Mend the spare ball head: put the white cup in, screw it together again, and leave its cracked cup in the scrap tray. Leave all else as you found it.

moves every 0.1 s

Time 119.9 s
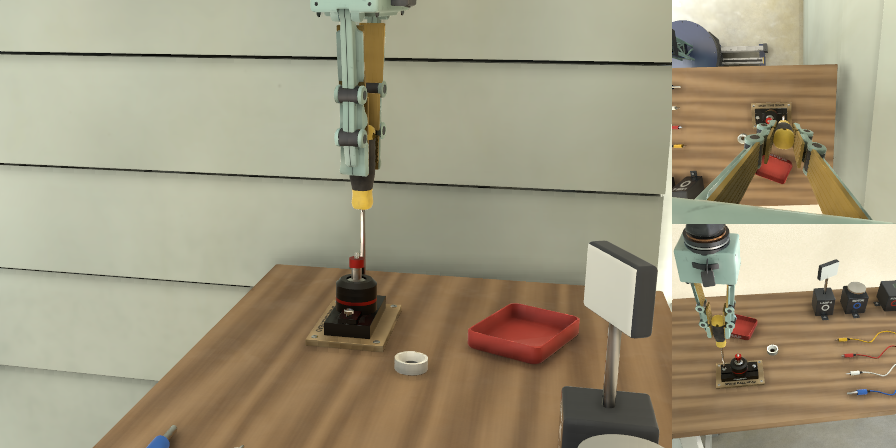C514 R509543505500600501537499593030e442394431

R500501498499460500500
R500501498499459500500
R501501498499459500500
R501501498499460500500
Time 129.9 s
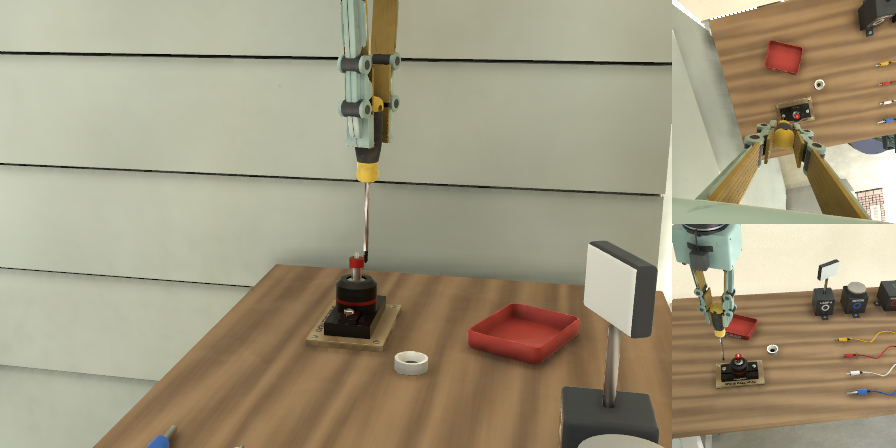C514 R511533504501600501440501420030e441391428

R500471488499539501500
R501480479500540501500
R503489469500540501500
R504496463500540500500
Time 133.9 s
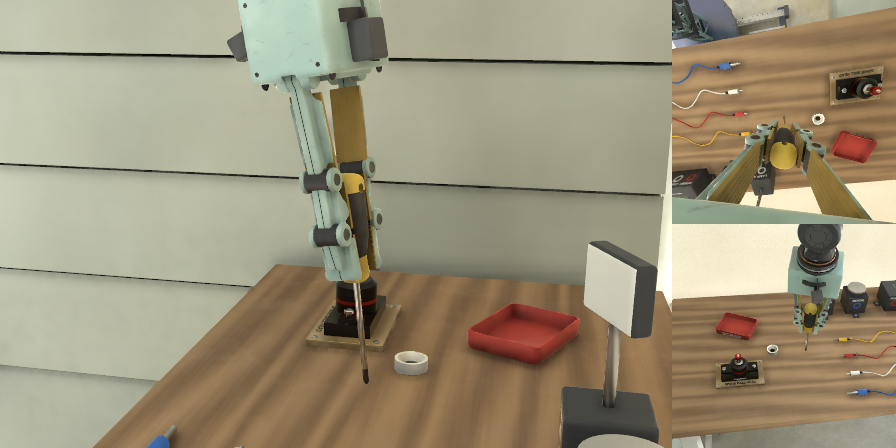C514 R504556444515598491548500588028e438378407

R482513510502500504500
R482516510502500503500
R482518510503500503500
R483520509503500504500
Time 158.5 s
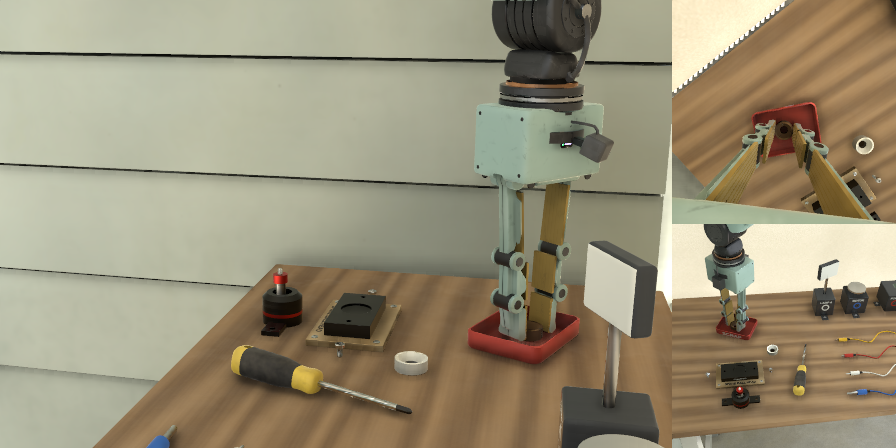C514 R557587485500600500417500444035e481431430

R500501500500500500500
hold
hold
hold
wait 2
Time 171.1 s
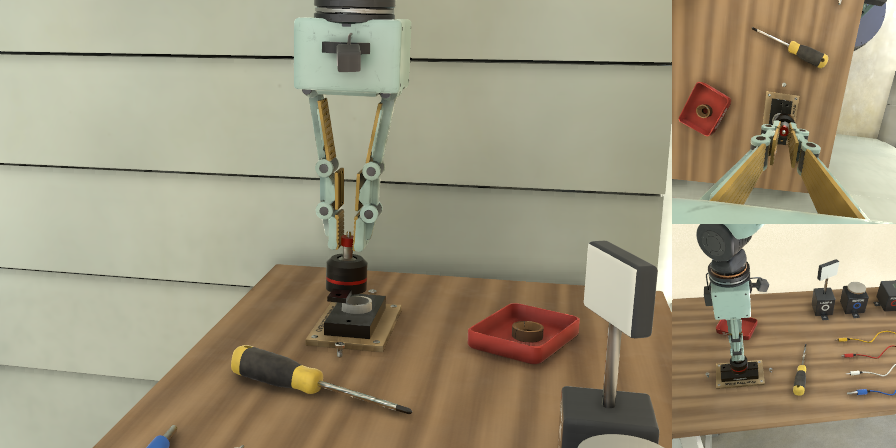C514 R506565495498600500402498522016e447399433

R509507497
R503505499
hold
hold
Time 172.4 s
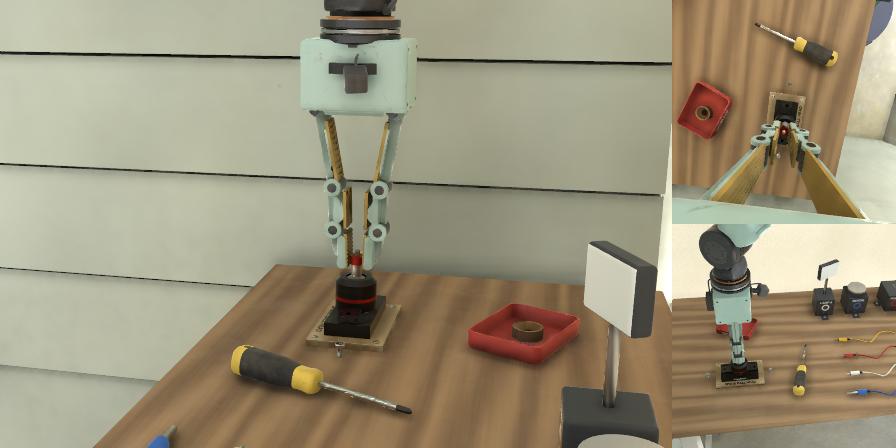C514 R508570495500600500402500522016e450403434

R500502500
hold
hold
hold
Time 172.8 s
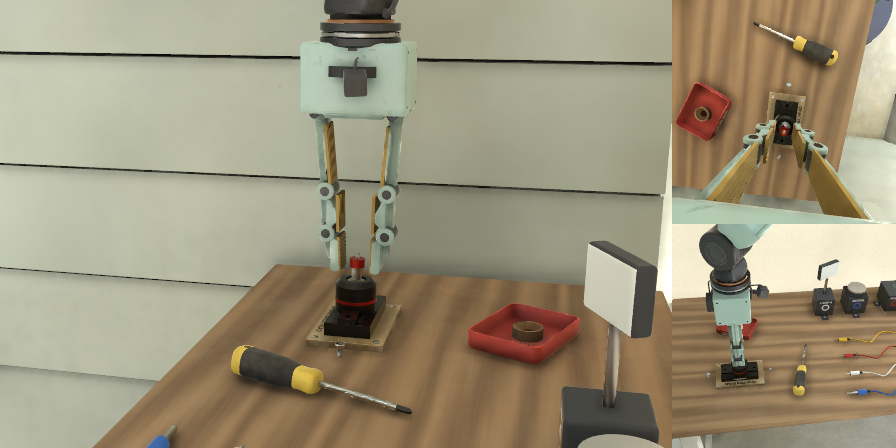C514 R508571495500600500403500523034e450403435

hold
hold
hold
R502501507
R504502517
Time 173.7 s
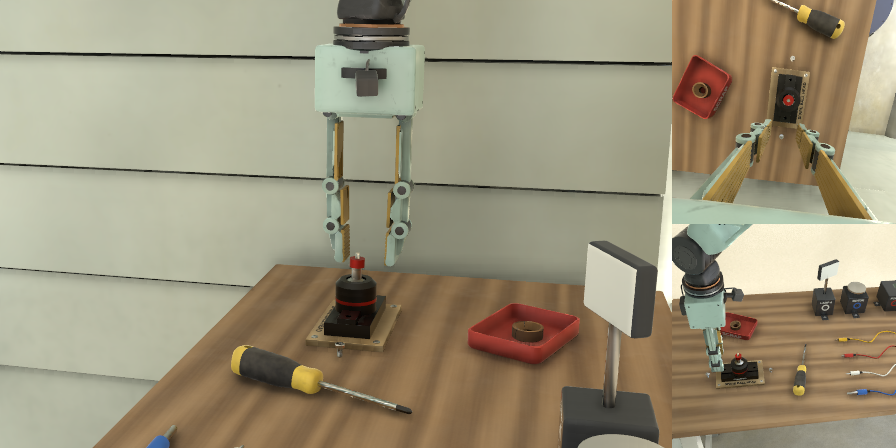C514 R511573511499600499403499523050e452413444

R505518524
R502522512
R501519504
R501512501
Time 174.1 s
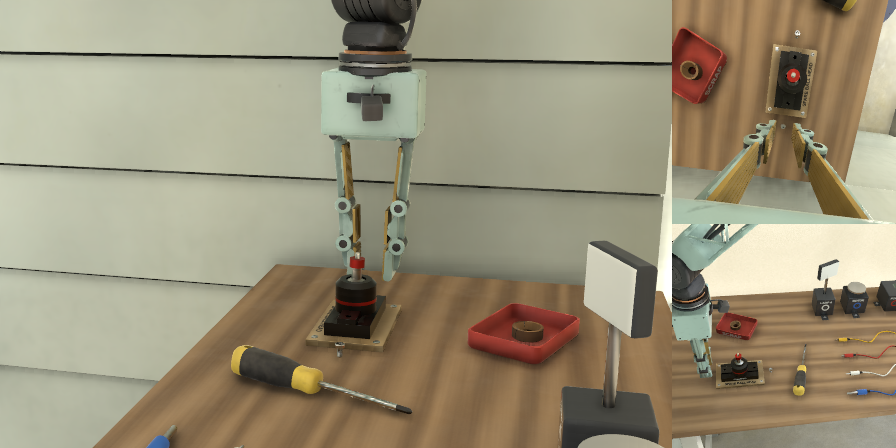C514 R513581518499600499402500522032e454421450

R500505499
R500502499
hold
hold
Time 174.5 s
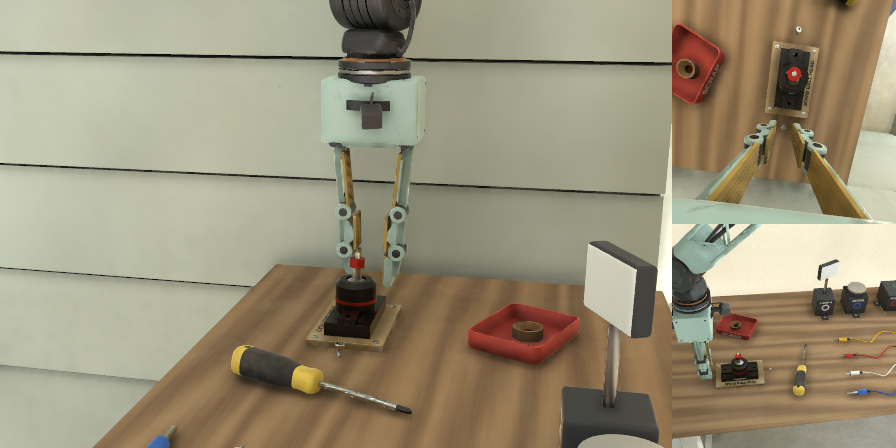C514 R513582518500600500402500522032e454421450

hold
R500503500500500500490
R501506501
R501510501
R501511501
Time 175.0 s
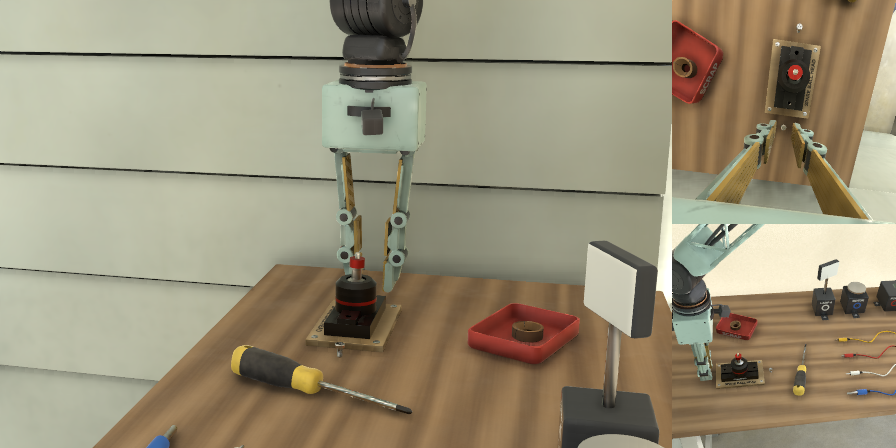C514 R513584518500600500402500522032e455423451

R501509501
R500504501
R500501500
hold
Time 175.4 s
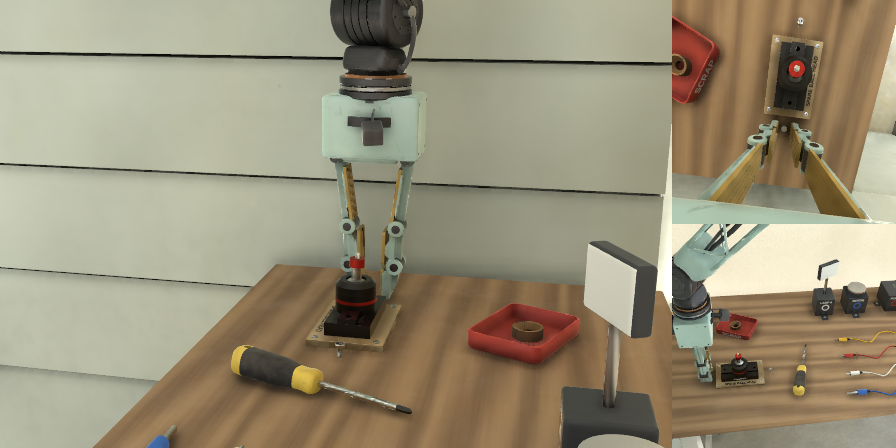C514 R513587519500600500402500522022e456425451

hold
R500500500500500500488
hold
hold
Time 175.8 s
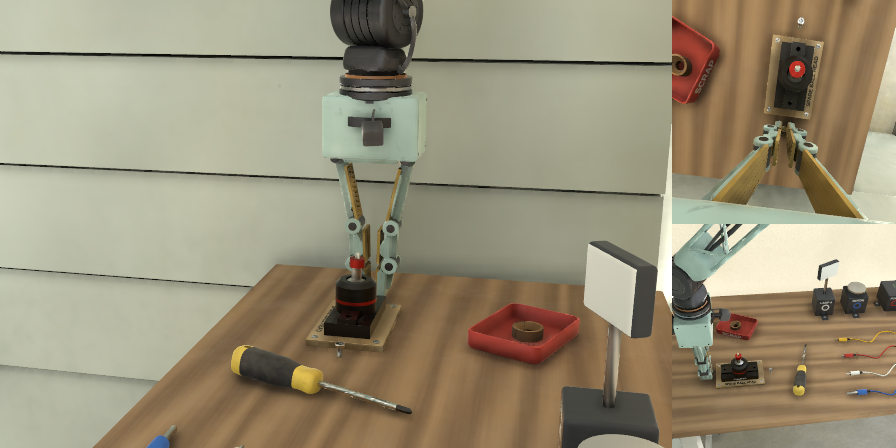C514 R513587519500600500402500522010e456425451

R500500500500500500497
hold
hold
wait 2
R500495500
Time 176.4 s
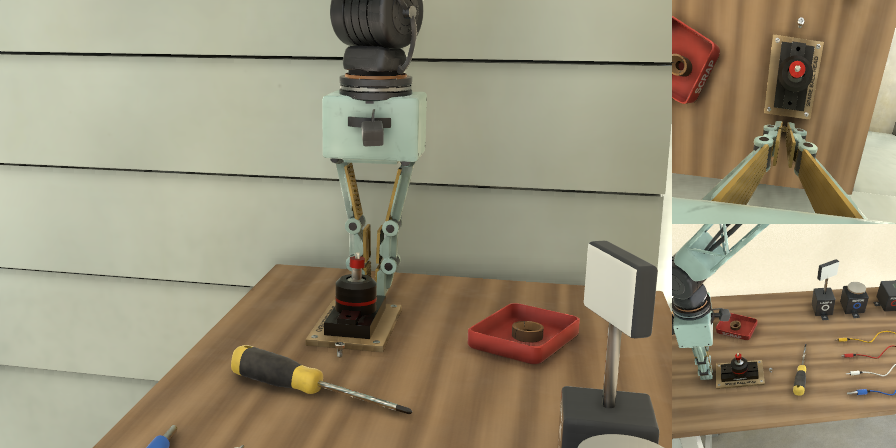C514 R513587519500600500402500522009e456425451

R500488500
R499480499
R499476496
R497480488
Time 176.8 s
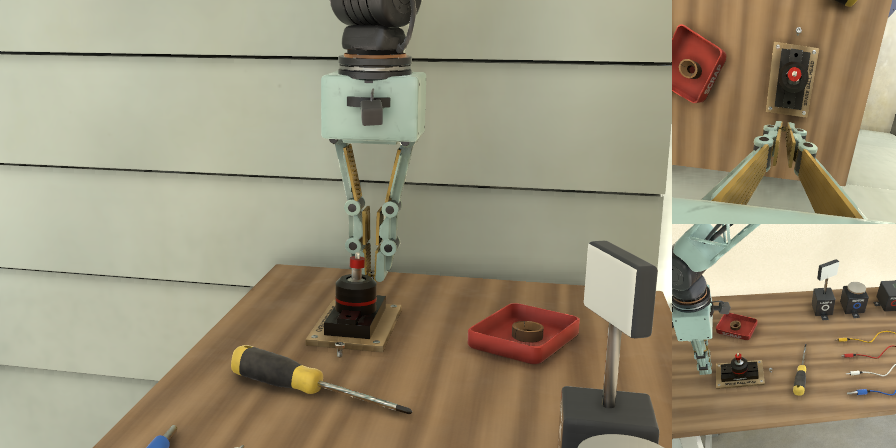C514 R513580518500600500402500522009e454420449

R495487480
R493495476
R493500476
R495505483
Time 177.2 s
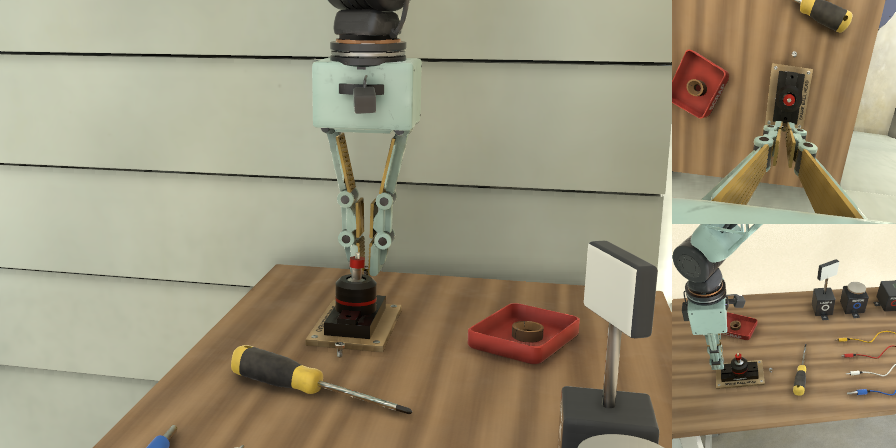C514 R510577508501600501402500522009e452412443

R498508492
R500508498
R500507500
R500505500
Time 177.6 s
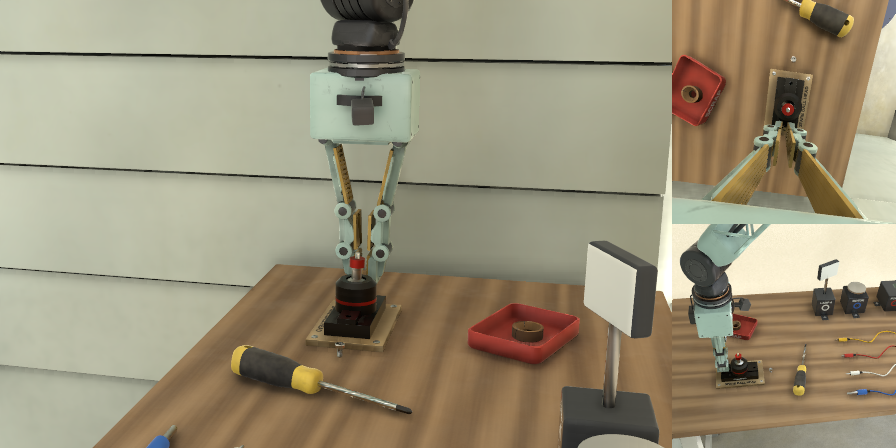C514 R510580506500600500402500522009e453413443

R500503500
R500501500
hold
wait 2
R500501500
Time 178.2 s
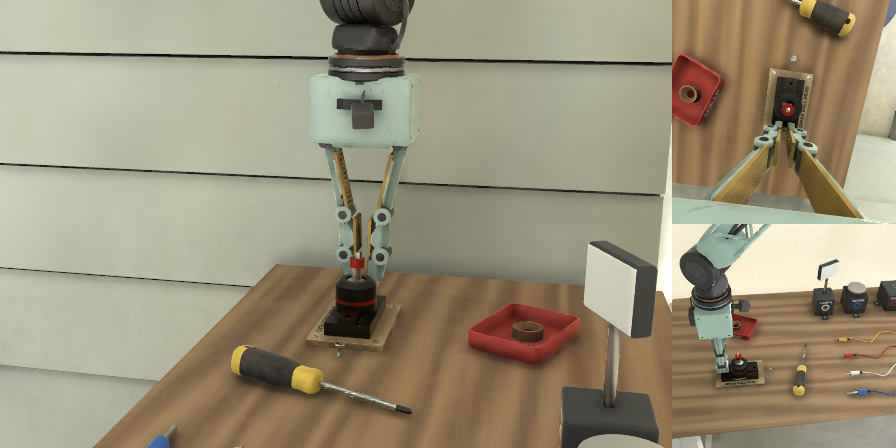C514 R510581506500600500402500522009e453414443

R500502500
R500503500
R500503500
hold
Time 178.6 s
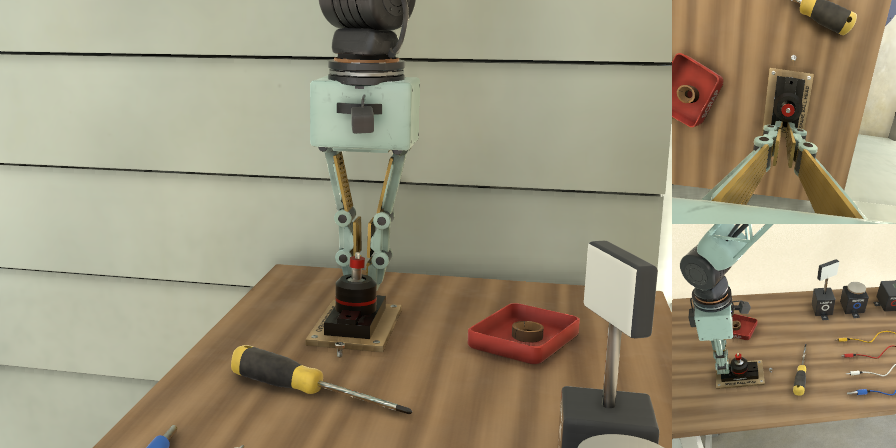C514 R510582506500600500402500522009e454414444

R500500500500500500522
hold
hold
hold
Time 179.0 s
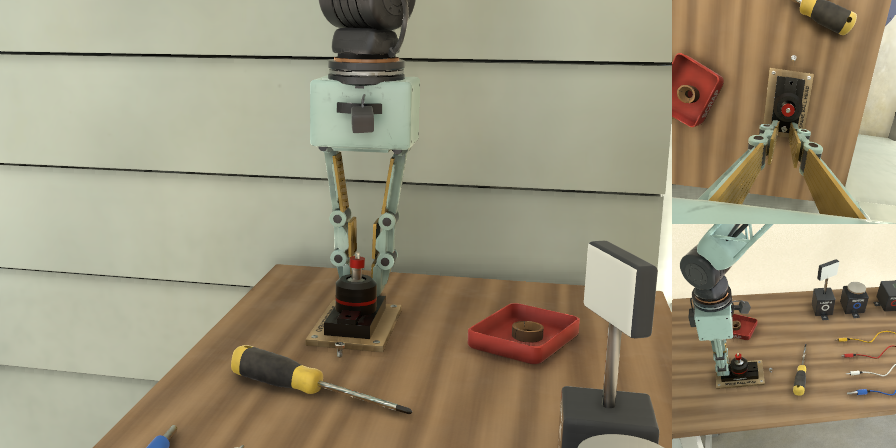C514 R510582506500600500402500522022e454414444

hold
hold
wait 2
R500494500
R500486500
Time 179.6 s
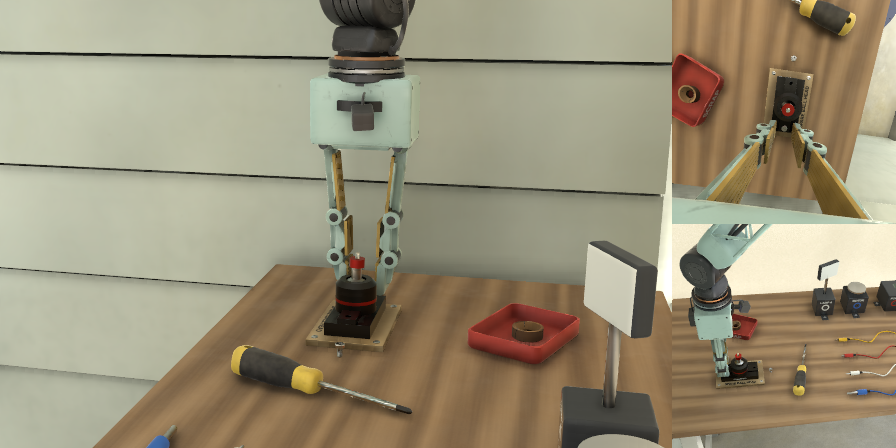C514 R510581506500600500402500522032e453414444

R500472499
R499463497
R497463487
R494471475
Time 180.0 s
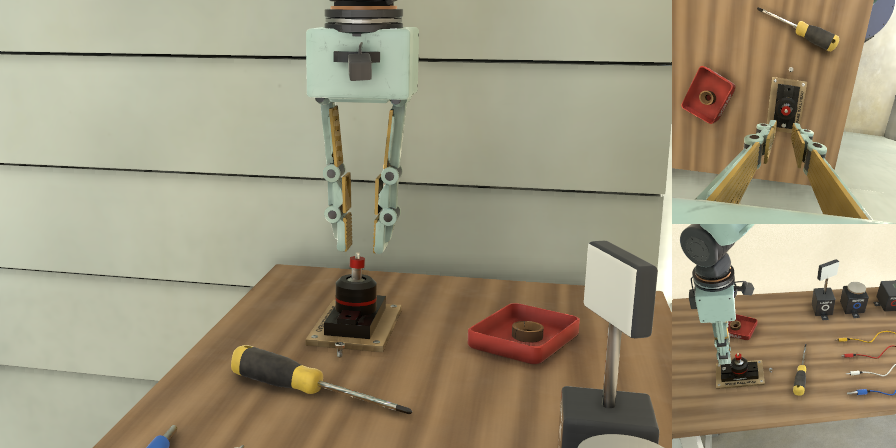C514 R509566503500600500402500522032e449405438

R491484461
R489493451
R488499447499501501500
R488502449
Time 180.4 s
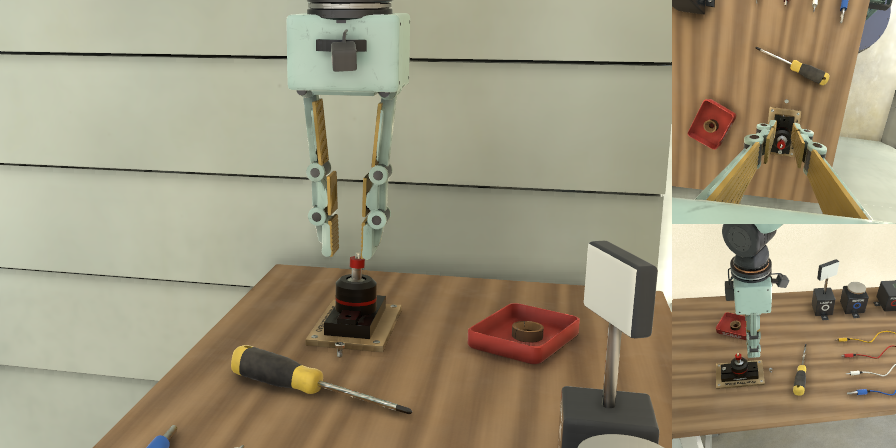C514 R505563485501600501403500522032e446393426

R490508459
R494516472
R497524486
R499529495
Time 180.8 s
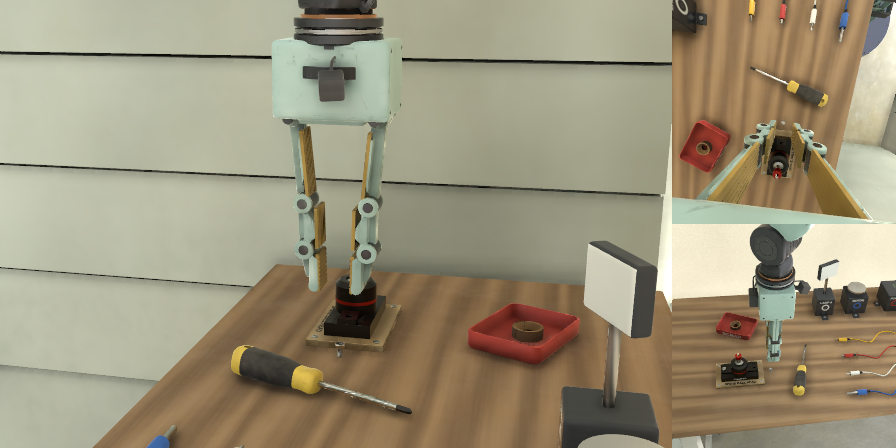C514 R502571471500600501403500523032e448392421

R500531499
R500528500
R500521500
R499513500
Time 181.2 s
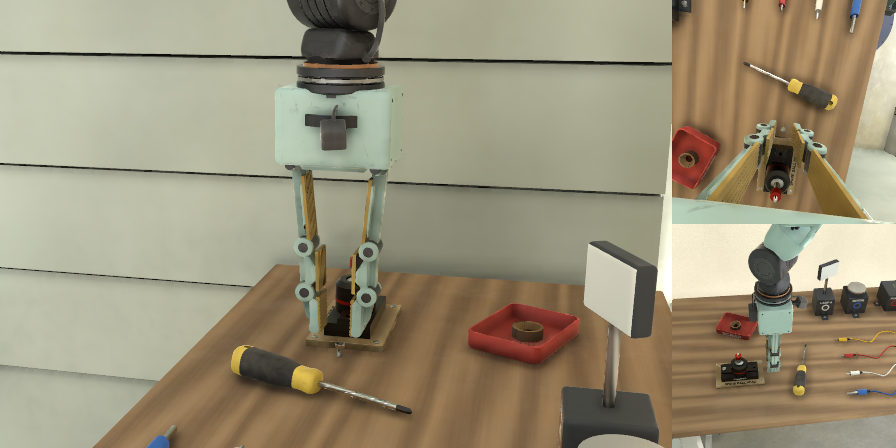C514 R502581471499600500403499522032e453399426

R499506500
hold
hold
hold
R501503500500500500490
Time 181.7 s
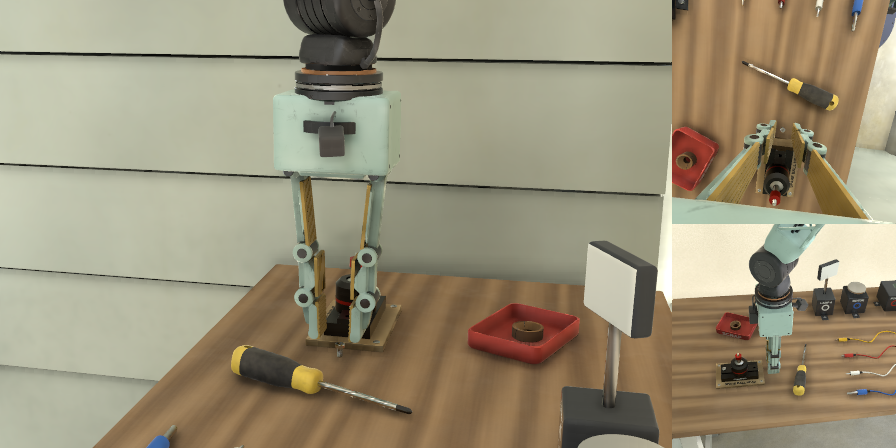C514 R502582471500600500403500523032e454400427

R501506500
R501510501
R500510501
R500509500
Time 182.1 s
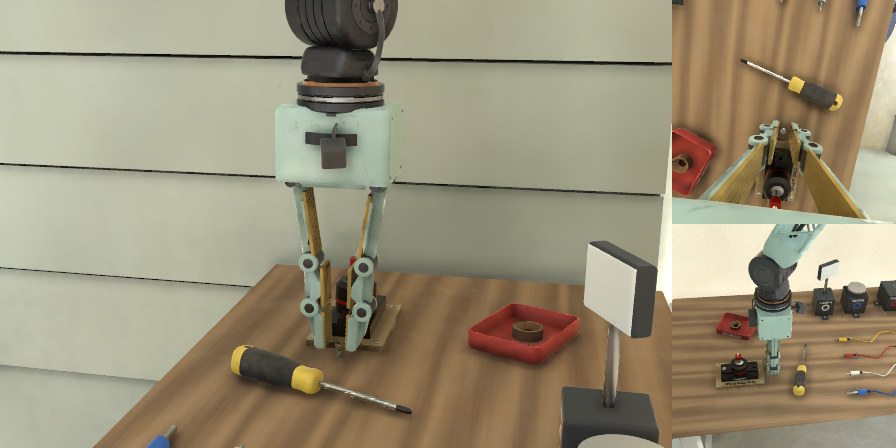C514 R502585472500600500403500523022e455402428

R500505500
R501502500
hold
R500500500500500499488
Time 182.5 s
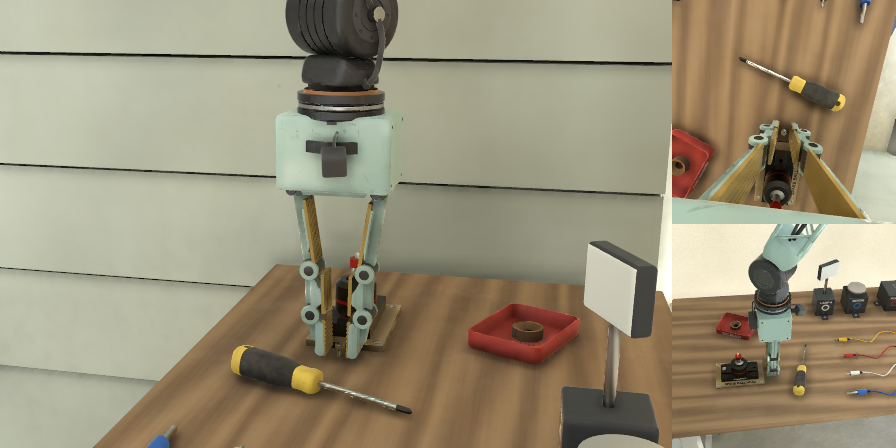C514 R502587472500600500403500523022e456403429

hold
hold
hold
hold
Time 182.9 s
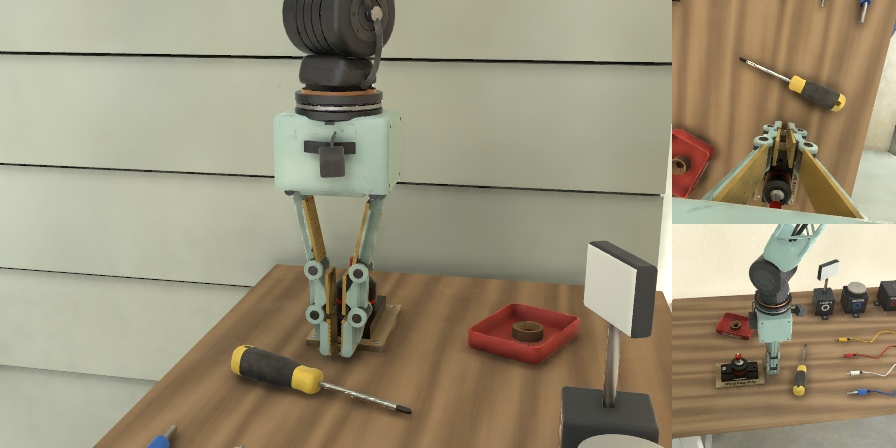C514 R502587472500600500403501523010e456403429

hold
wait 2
R500495500
R500488500500500501500
R500480501
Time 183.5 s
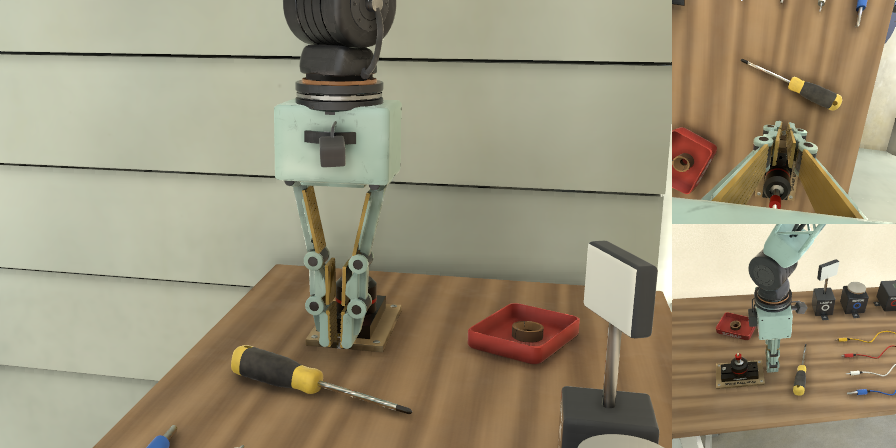C514 R502585472500600500403500523010e455401428

R501477503
R502480511
R504487520
R505496525
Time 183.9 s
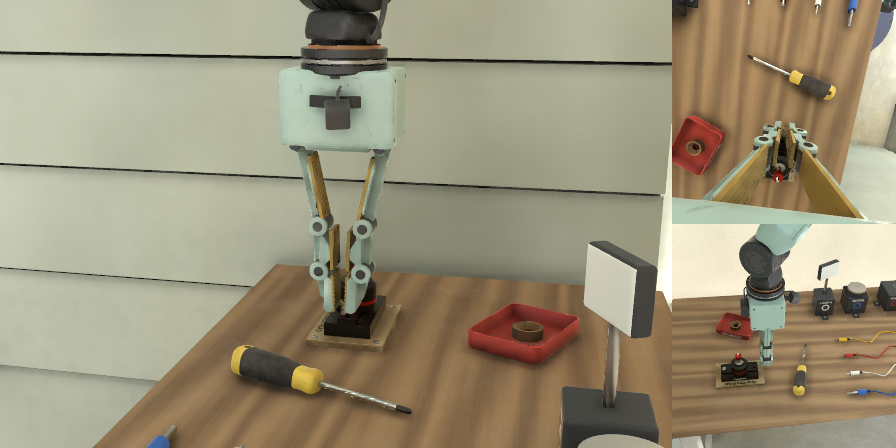C514 R503576476500600500403500523010e451398427

R505501524
R504505517
R502507508
R501508502
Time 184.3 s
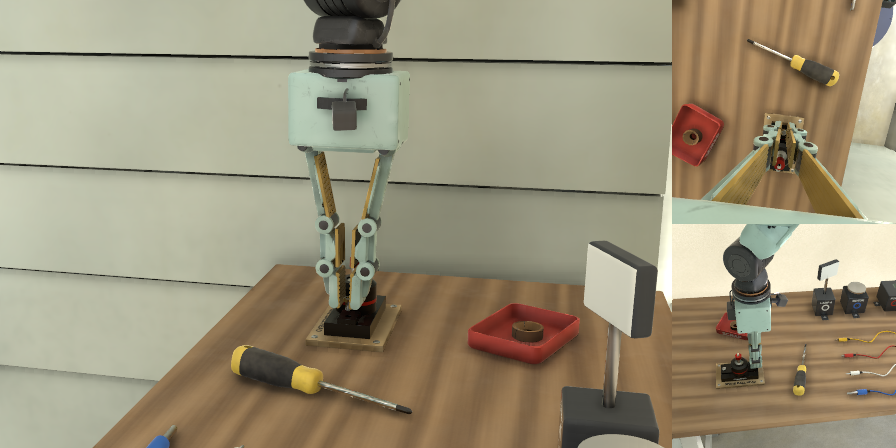C514 R505578483499600499403500523010e452402432

R500507500
R500505500
R500503500
hold
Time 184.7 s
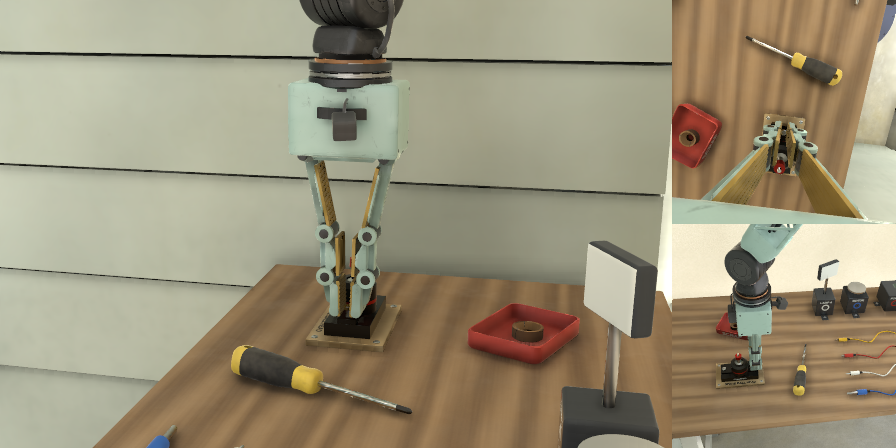C514 R505581483499600499403500523010e453403432

hold
hold
R500501500
R500502500
R500502500
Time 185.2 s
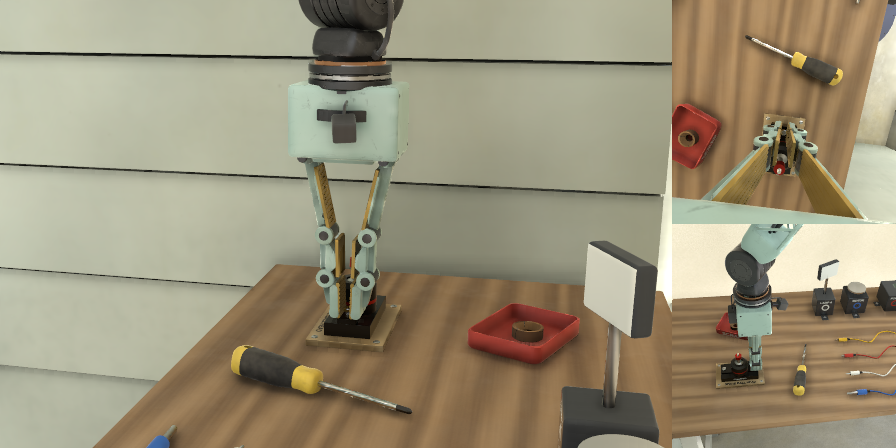C514 R505581483500600500403500523010e453404432

R500502500
hold
R500501500500500500522
hold
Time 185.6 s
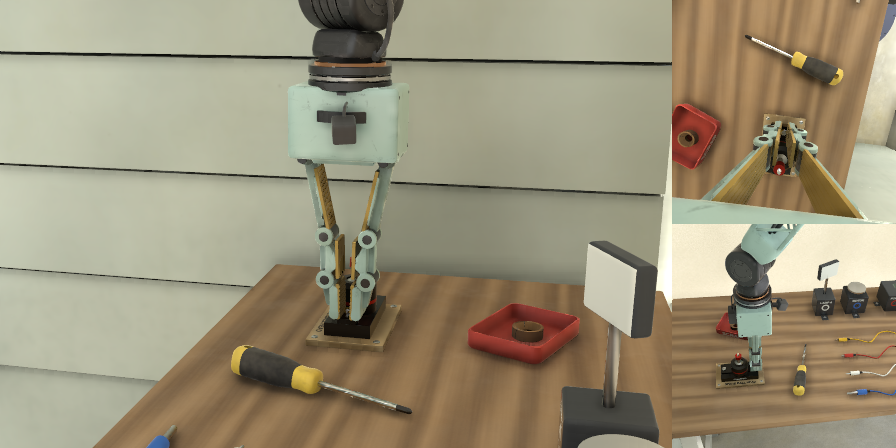C514 R505581483500600500403500523011e453404433

hold
hold
hold
hold
R500496500
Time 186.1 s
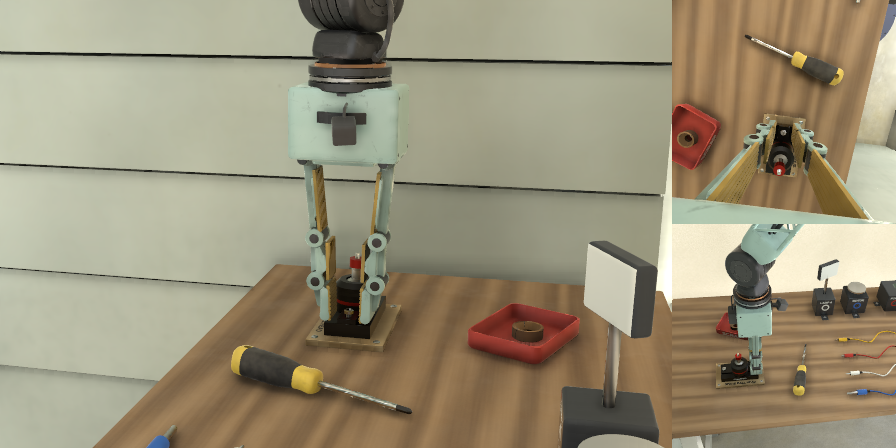C514 R505582483500600500403500523032e453404433

R500491499
R498482496
R496475493500502500500
R493472489500507500500
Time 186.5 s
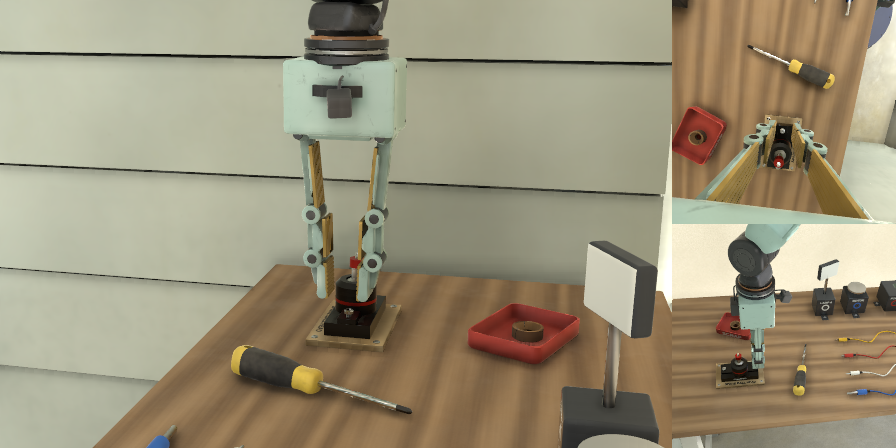C514 R504574482500600500403500524032e450399429

R492473487500513500528
R492480485500521501500
R491489484499528501500
R491497485499534501500
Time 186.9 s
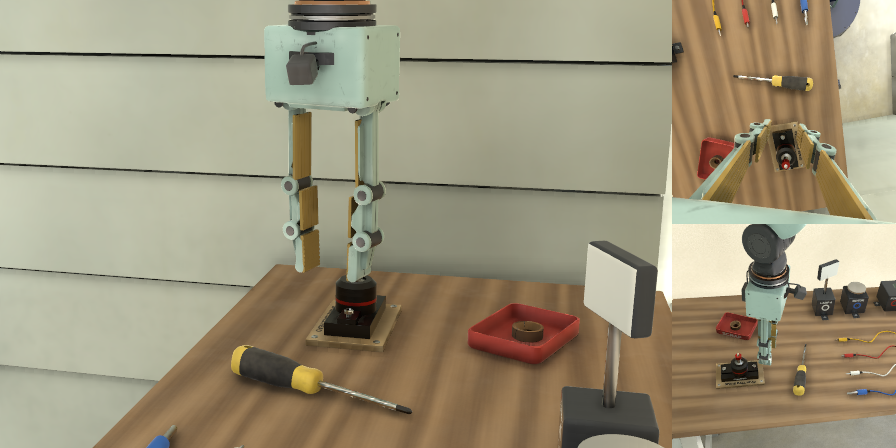C514 R500566475500600501418500557059e445391423

R490500485499538501500
R491501485499539501500
R491502485500539501500
R491502485500539500500
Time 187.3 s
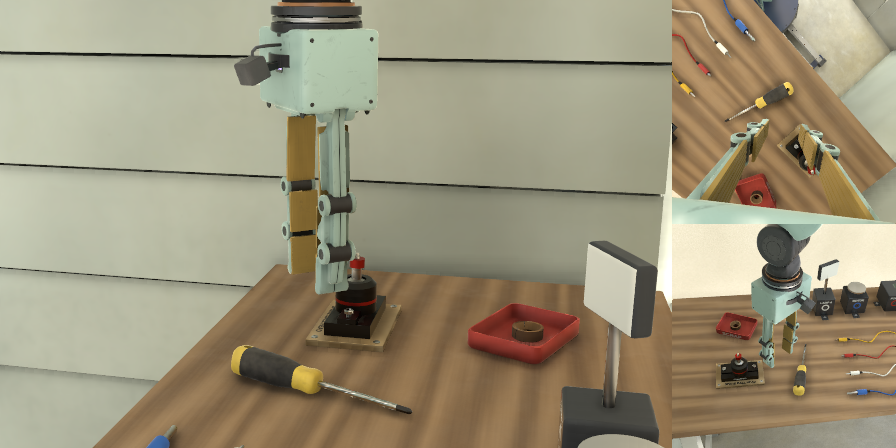C514 R496566468500600501464499593060e444388419

R491502484499539500500
R491502486499538501500
R491502485499538501500
R490504484499534501500
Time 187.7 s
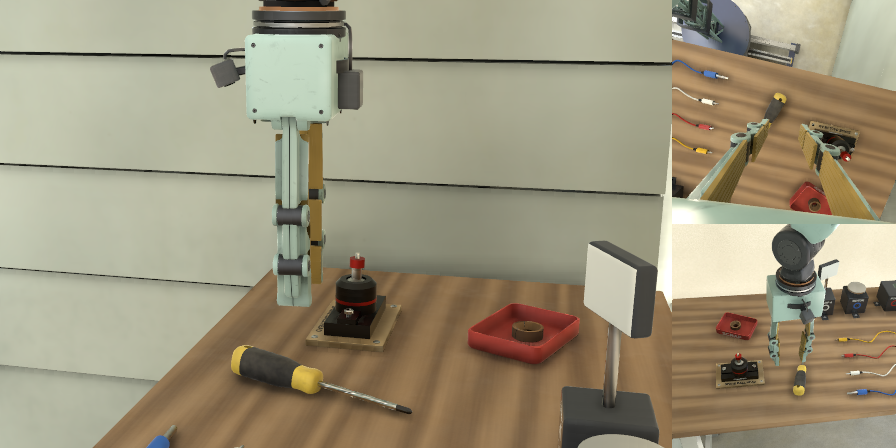C514 R492567462500600500520500598060e443385417

R490506483500529500500
R490509483500521500500
R491509485499514500500
R494509489499507501500
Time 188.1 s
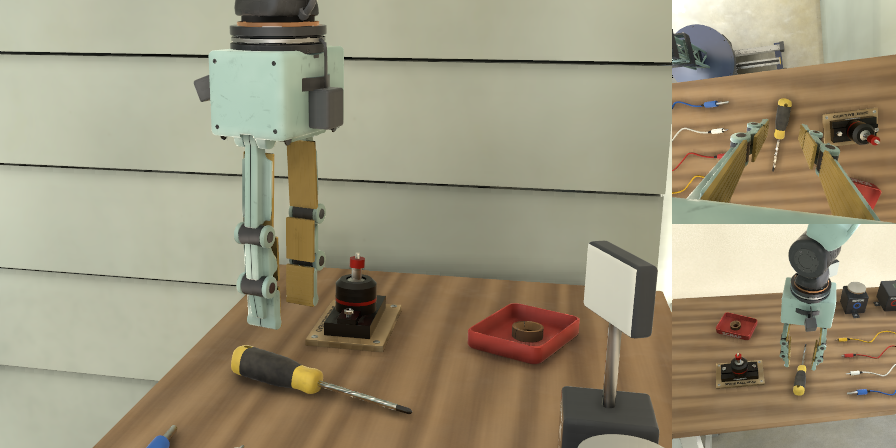C514 R488571455500600501547499588060e443384415

R495507492
hold
R499501500
hold
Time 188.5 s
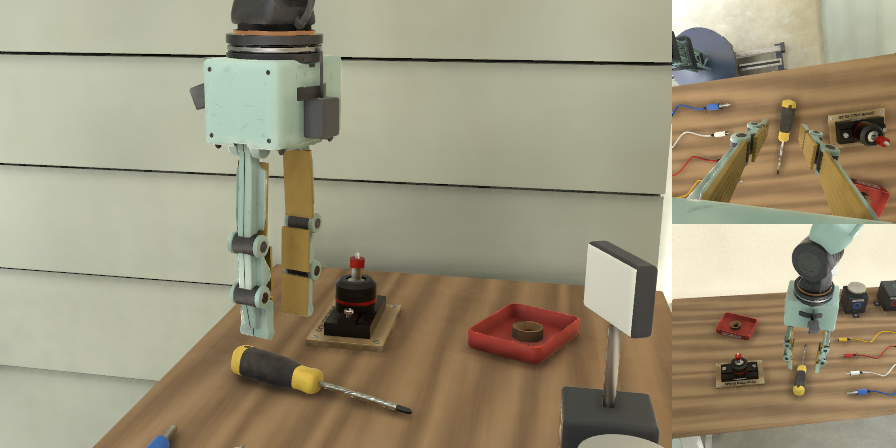C514 R487572453500600500548500588060e444385415

hold
hold
R499505501
R499511503
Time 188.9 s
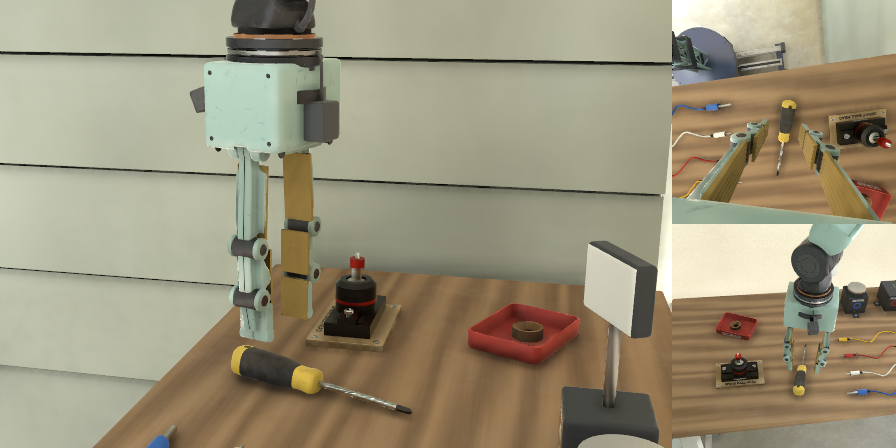C514 R487573454499600500548500588060e444386415

R498520504500501500500
R498527505
R498529504
R499525502
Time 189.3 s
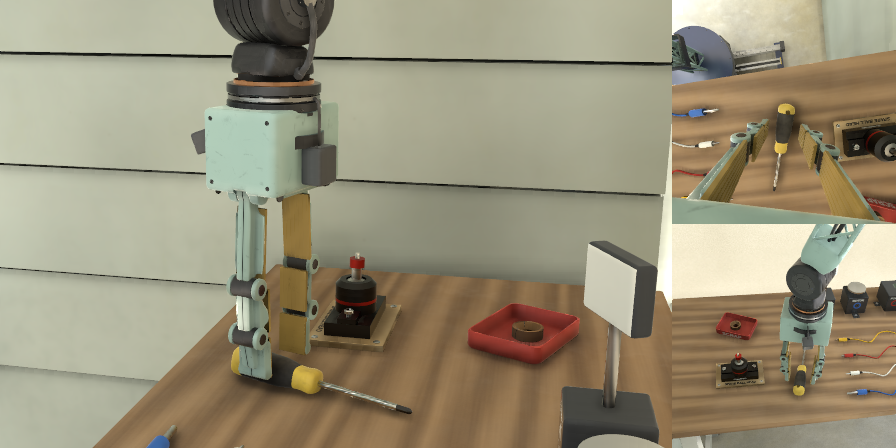C514 R486585456499600500548501587060e449392421

R499516500
R500509500
R500504500
hold
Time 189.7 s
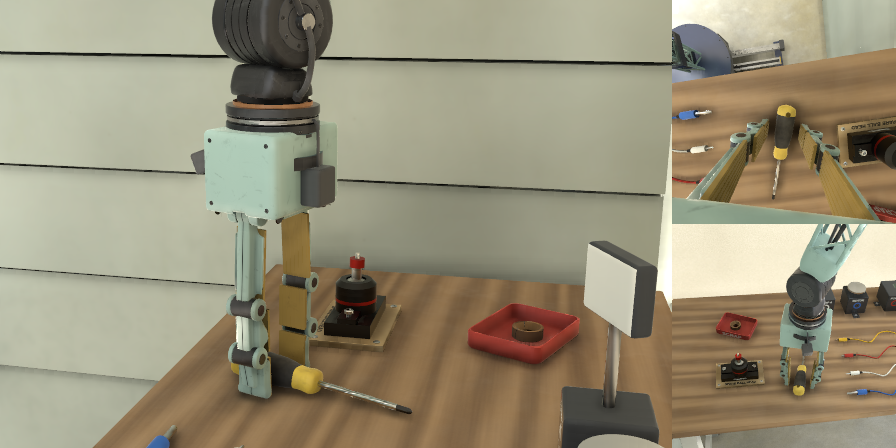C514 R486589456499600500548500587060e451396424

hold
R500499500500500499465
hold
hold
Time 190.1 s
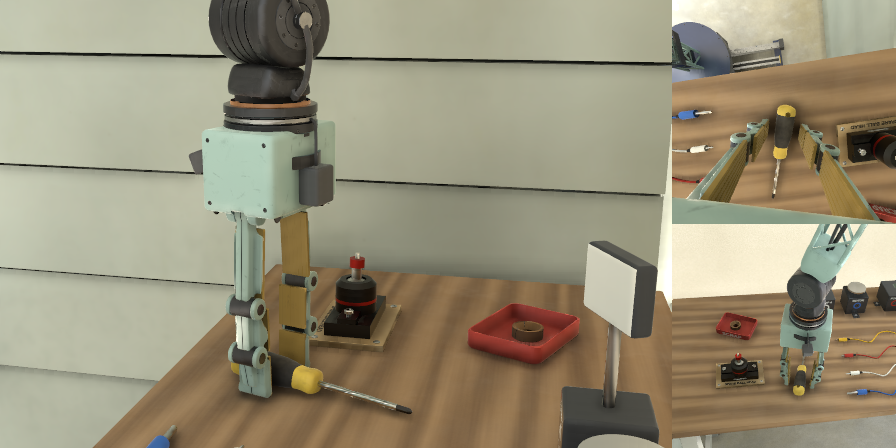C514 R486588456500600500548500588060e451396424

hold
hold
hold
hold
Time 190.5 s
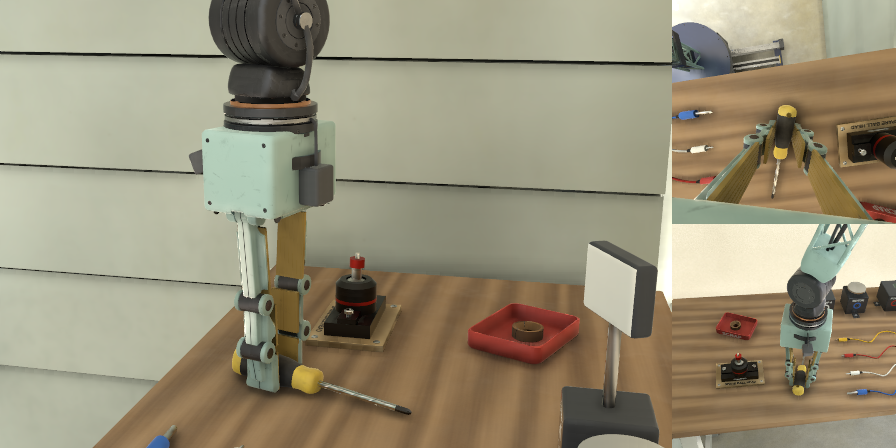C514 R486588456500600500548500587032e451396424

hold
hold
R500500499500500500504
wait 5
R500494500
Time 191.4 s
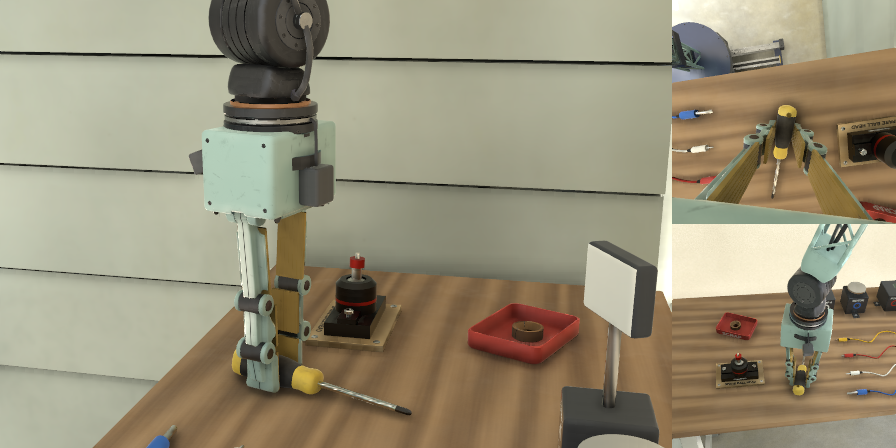C514 R486588455500600500548500587032e451396424

R500486501
R499475502
R499465503500499500500
R497455506500497501500
